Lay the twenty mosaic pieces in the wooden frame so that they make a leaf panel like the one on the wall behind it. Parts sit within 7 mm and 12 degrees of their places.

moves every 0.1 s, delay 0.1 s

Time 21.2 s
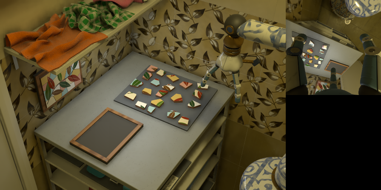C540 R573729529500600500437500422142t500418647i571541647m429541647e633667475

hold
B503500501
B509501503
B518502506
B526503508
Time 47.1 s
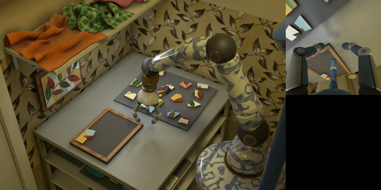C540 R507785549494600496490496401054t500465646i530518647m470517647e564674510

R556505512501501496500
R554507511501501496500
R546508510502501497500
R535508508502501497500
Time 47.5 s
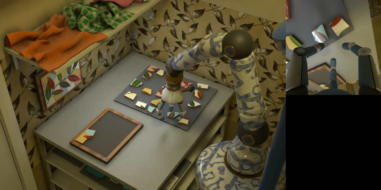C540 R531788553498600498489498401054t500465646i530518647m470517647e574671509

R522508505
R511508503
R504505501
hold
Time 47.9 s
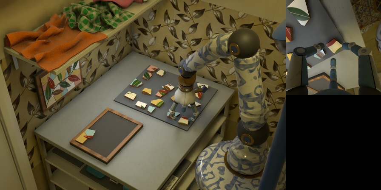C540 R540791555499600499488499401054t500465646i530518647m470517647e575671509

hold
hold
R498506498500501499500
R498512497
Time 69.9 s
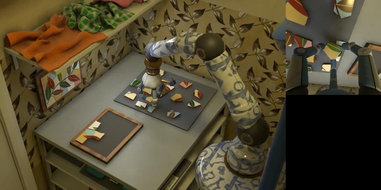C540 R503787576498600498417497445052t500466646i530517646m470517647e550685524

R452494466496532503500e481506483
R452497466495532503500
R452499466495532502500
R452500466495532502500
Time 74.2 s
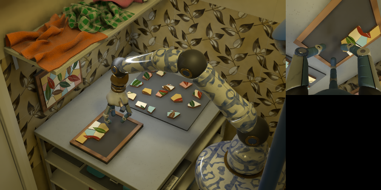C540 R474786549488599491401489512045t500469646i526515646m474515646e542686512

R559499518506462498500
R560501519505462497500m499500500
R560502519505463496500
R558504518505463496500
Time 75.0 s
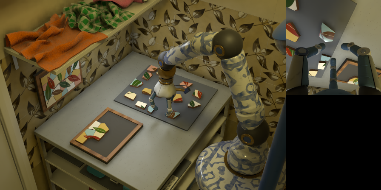C540 R524788563498600498442498419049t500467647i528516646m472516647e566675516

R512509504501492498500
R504505502
hold
hold
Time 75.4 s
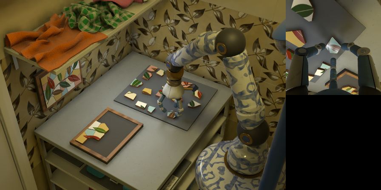C540 R529791565500600499451500413049t500467647i528516646m472516647e567675517

hold
R499507499
R499512499
R499512499501501500500
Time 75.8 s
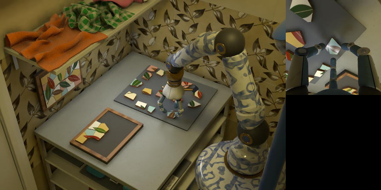C540 R529793565500600499451500413049t500467647i528516646m472516647e566675518

R499510499t500503500i498499500m503499500
R499507500t500506500i496498500m505497500
R499504500
Rt500506500i496498500m505497500
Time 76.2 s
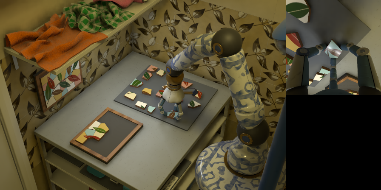C540 R529796565500600500450500413042t500471647i525514646m475515647e564676519

Rt500500499i496498500m500500499
Rt500503499i499499500m503498499
Rt500506498i495497498m507496497
Ri496498498m507496498
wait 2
R498499500i495497498
R498496500
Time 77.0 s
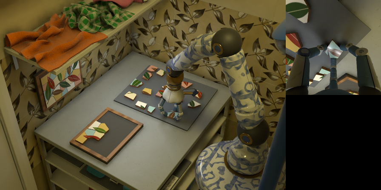C540 R529796565500600500450500413040t500473647i524514646m476515647e564676519

R499492499
R499489499
R495489499500502500500
R490489498500507500500
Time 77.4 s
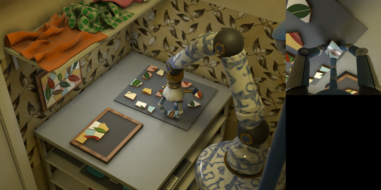C540 R529792564500600500450500414040t500473647i524514646m476515647e566675517

R479489495499515501500
R469489492499523502500
R461490491498530503500e485504493
R456492489498534504500i494497498m507495497
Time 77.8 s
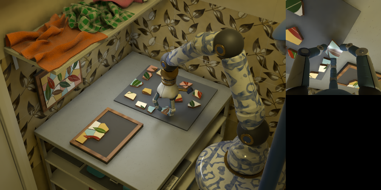C540 R517787562497600499424497435040t500473647i524514646m476515647e562676514

R454495489498535503500t500506498i493497498m507494497
R454497489497535503500m508494497
R454497489496535504500
R454498489496536504500
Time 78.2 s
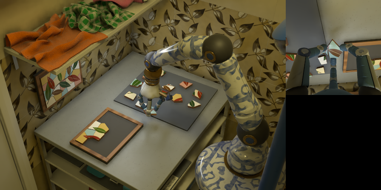C540 R499785558493600498403493476040t500473647i524514646m475514647e553680512

R455500489496536503500
R455501489496535503500
R455503489495534503500
R457505489495533503500
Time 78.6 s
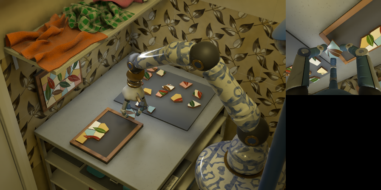C540 R477785553488599497407490535040t500473647i524514646m475514647e542686510

R463507491495528503500
R470508493496523503500
R480508496498515502500
R489508498499508501500
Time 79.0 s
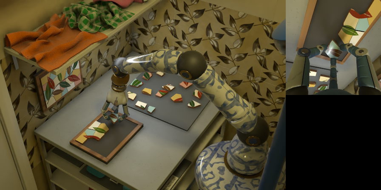C540 R465787550484599496424490564040t500473647i524514646m475514647e534693509

R495505499t500505498i495497498m507496498
R498503500500501500500t500504499i496497499m505497499
hold
Rm506496498
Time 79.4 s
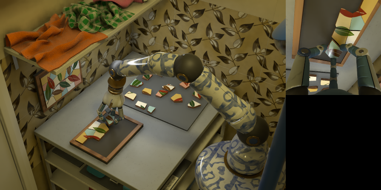C540 R464789550483599496427490568040t500473647i524514646m475515647e533694509

hold
R500504499499499500500
R500507499498498499500
R500510500
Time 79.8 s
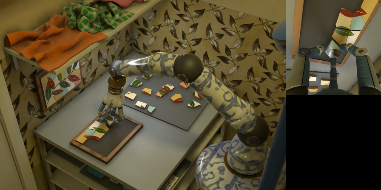C540 R464790549483598495426491567040t500472647i524514646m475514647e533694509

R499511500
R499509499
R499506499
R499503499500501500500
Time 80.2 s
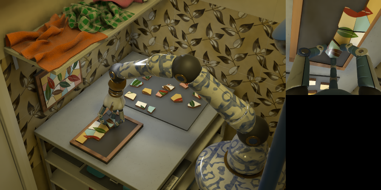C540 R464794549484599494426492567040t500472647i524514646m475514647e532695510

R498502500500503500500t500504499i496498499m504497499
R498501500t500501500i499499500m501499500
Rt500499500i501500500m499500500
Rt500499500i501501500m499501500
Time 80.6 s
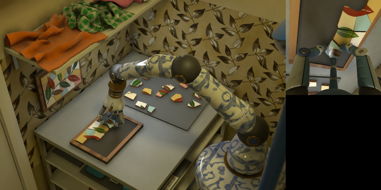C540 R464794549484599495428492569042t500472647i525514647m475515647e532695510

Rt500498500i502501500m498501500
Rt500497500i502502500m498501500
hold
Ri501501500
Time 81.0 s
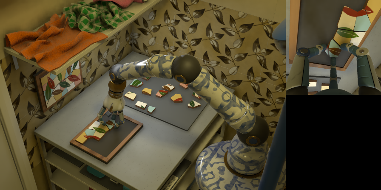C540 R464794549484599495428492569046t500469647i527515647m473516647e532695510

Rt500499499m500500499
hold
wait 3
R499499500i501501500m499501500
R499497500
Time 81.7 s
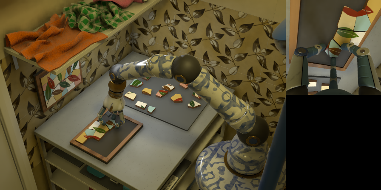C540 R464793549484599495428492569048t500468646i528516647m472516646e532695510

R499493499e501498496
R499490500
R502489502501498499500
R508491506501496499500
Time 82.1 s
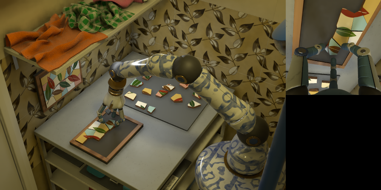C540 R465790550484599495427492568049t500468646i528517647m472517646e533694508

R520492512502491499500
R531492520503486498500
R540493525503482498500
R545496528503479497500
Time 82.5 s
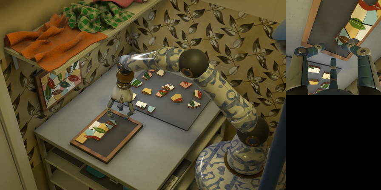C540 R478786557486599496415491552049t500468646i528517647m472517646e540688512

R548497529503479497500
R548499530503479497500
R548500530503478496500
R548501530503478496500
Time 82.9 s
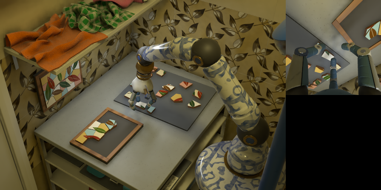C540 R499785570491600497403492521049t500468646i528517647m472517646e550683518

R548502529503479496500
R548503529503479496500
R546505529502479496500
R545507528502479496500e511500514
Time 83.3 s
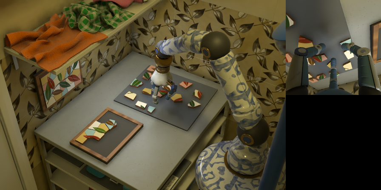C540 R521786583496600498401496489049t500468646i528517647m472517646e558681524

R538508523502482497500e508501513
R530509518501486498500
R518509512501491498500
R509508506
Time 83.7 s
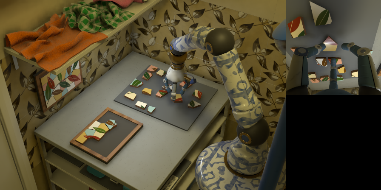C540 R535790591499600499405499468049t500468646i528517647m472517646e561682529

R502505502500499499500
R500502501
hold
hold
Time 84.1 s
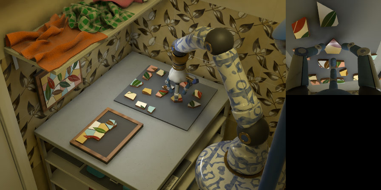C540 R536791591500600499406500467049t500468646i528517647m472517646e561682530

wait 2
R498506499
R498511499501500500500
R498512499
R499510499t500502500i497498500m502499500
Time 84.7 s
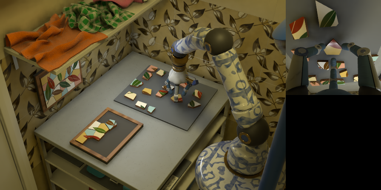C540 R536794591500600500406500467049t500468646i528517647m472517646e560683530

R499506499t500504500i495497500m504497500
R499503499t500504500
R498502500t500504500i495497500m504497500
Rt500500501i499499500m501500500
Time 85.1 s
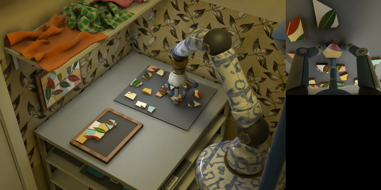C540 R536796591500600500406500467042t500471647i524514647m475515647e559684531

Rt500503499i495497498m504497499
Rt500506498i492495497m507496498
R499501500i492496497
hold
R499500500
R499498500
R499496500
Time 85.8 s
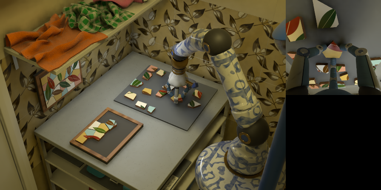C540 R536796591500600500406500467040t500471647i524514647m475514647e559683531

R498493499
R498490499
R496488497
R490488494500501499500
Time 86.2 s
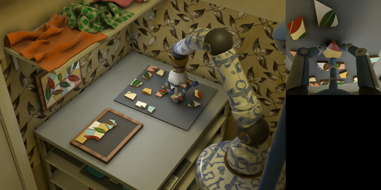C540 R536792591500600500406500467040t500471647i524514647m475514647e561682529

R478488486500503499500
R467489478500505500500
R458491472500506500500
R451493469500506500500
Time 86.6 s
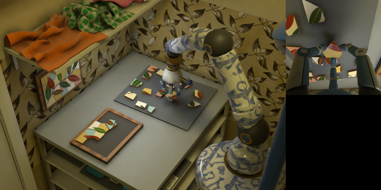C540 R525787584500600500404500472040t500471647i524514647m475514647e557681523

R448495467499507500500
R449497466499507500500
R449500466500507501500e479508484
R449501466500507501500
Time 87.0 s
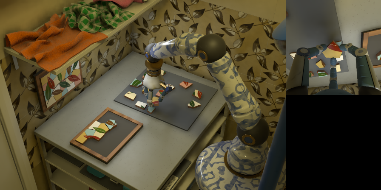C540 R503785570501600500402501482040t500471647i524514647m475514647e549683517

R450503467500507500500
R452505469500506500500
R458508473500505501500
R467509479500504501500
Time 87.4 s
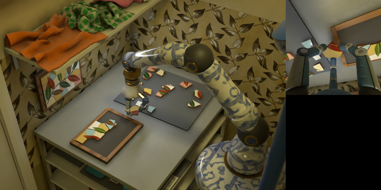C540 R482786557501600500400501492040t500471647i524514647m475514647e539690512

R479509486500503501500
R489508493
R495505497
hold
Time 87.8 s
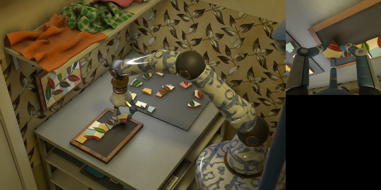C540 R475790552500600500400500496040t500471647i524514647m475514647e535693511

R499501500
Rm506495497
hold
hold
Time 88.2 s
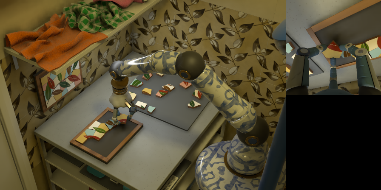C540 R475790552500600500400500495040t500471647i524514647m475514647e535693511

R500503500
R501507500501500500500
R501510499
R500511499
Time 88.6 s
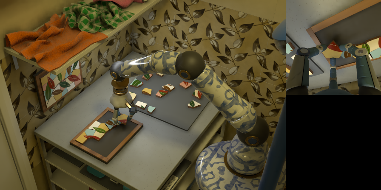C540 R475792552500600501400500495040t500471647i523514647m475514646e535693511

R498509500
R498506500
R498504500
R497502501t500504498i496497498m505498498
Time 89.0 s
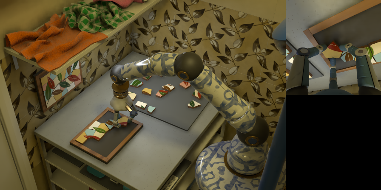C540 R475795552500600501400500495040t500471647i523514647m475514646e534694511

R497501501t500501500i498499500m502499500
Rt500499500i501500500m499500500
Rt500499500i501501500m499500500
Rt500498500i502501500m498501500
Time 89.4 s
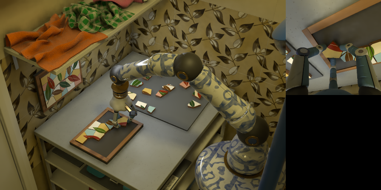C540 R475795552500600501400500495044t500470647i525515647m473515647e534694511

Rt500498500i502501500m498501500
hold
Ri502501500m500501500
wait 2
R499499500t500499500i502501500m499501500
R499496500
